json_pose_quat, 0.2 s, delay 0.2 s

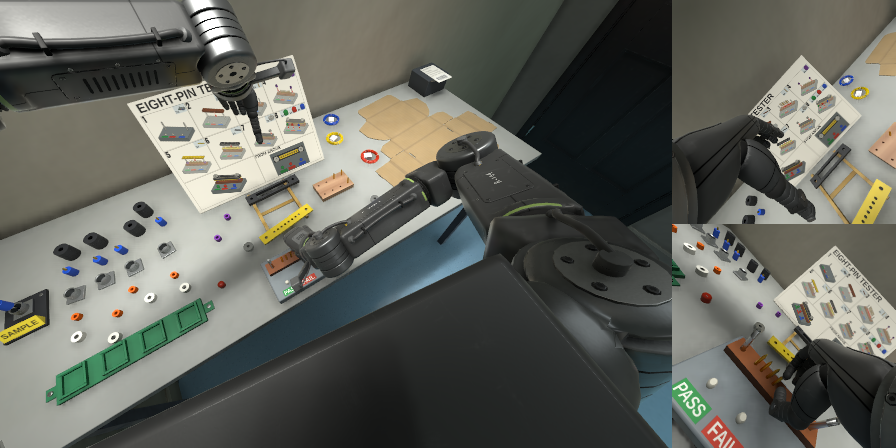R 386 -42 863, 9 3 -100, 94 34 9, 4, tips 14 26 90, 16 50 88, 5 37 62, -8 34 55, -18 33 50. L 566 -46 1121, 0 0 -100, -100 0 0, 81, tips 13 10 103, 18 -89 104, 3 -90 105, -11 -90 102, -24 -88 86. Base. Camera 114 -28 1435, 47 -21 -86, -40 -92 0
{"right": {"position": [0.386, -0.042, 0.863], "rotation": [0.027, 0.575, 0.817, 0.036], "gripper": 0.004, "thumb": [0.014, 0.026, 0.090], "index": [0.016, 0.050, 0.088], "middle": [0.005, 0.037, 0.062], "ring": [-0.008, 0.034, 0.055], "little": [-0.018, 0.033, 0.050]}, "left": {"position": [0.566, -0.046, 1.121], "rotation": [0.000, 0.708, -0.707, -0.001], "gripper": 0.081, "thumb": [0.013, 0.010, 0.103], "index": [0.018, -0.089, 0.104], "middle": [0.003, -0.090, 0.105], "ring": [-0.011, -0.090, 0.102], "little": [-0.024, -0.088, 0.086]}, "base": [0.000, 0.000, 0.000]}

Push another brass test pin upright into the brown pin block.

{"right": {"position": [0.389, -0.045, 0.867], "rotation": [0.023, 0.571, 0.820, 0.032], "gripper": 0.008, "index": [0.014, 0.057, 0.095], "middle": [0.005, 0.037, 0.061], "ring": [-0.008, 0.035, 0.055], "little": [-0.017, 0.033, 0.050]}}
